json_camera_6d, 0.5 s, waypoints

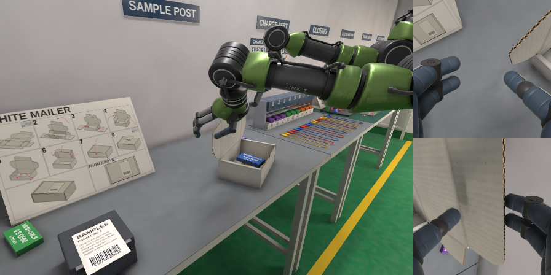R 113 -142 824, -65 51 57, -60 -80 2, 46, tips 0 -32 145, 12 31 147, -12 31 147. L 6 -14 647, -47 53 71, 88 22 42, 46, tips 0 32 145, 12 -31 147, -12 -31 147. Base. Camera 432, 0 -93 -37
{"right": {"position": [0.113, -0.142, 0.824], "rotation": [-0.464, 0.326, -0.824, -0.602, -0.798, 0.023], "gripper": 0.046, "thumb": [0.000, -0.032, 0.145], "index": [0.012, 0.031, 0.147], "middle": [-0.012, 0.031, 0.147]}, "left": {"position": [0.006, -0.014, 0.647], "rotation": [-0.068, -0.823, 0.564, 0.880, 0.217, 0.423], "gripper": 0.046, "thumb": [0.000, 0.032, 0.145], "index": [0.012, -0.031, 0.147], "middle": [-0.012, -0.031, 0.147]}, "base": [0.000, 0.000, 0.000]}

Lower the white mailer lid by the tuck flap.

{"right": {"position": [0.116, -0.143, 0.821], "rotation": [-0.464, 0.326, -0.824, -0.602, -0.798, 0.024], "gripper": 0.029, "thumb": [0.000, -0.023, 0.145], "index": [0.012, 0.022, 0.147], "middle": [-0.012, 0.022, 0.147]}, "left": {"position": [0.006, -0.014, 0.647], "rotation": [-0.068, -0.823, 0.564, 0.880, 0.217, 0.423], "gripper": 0.046, "thumb": [0.000, 0.033, 0.146], "index": [0.012, -0.031, 0.147], "middle": [-0.012, -0.031, 0.147]}, "base": [0.000, 0.000, 0.000]}
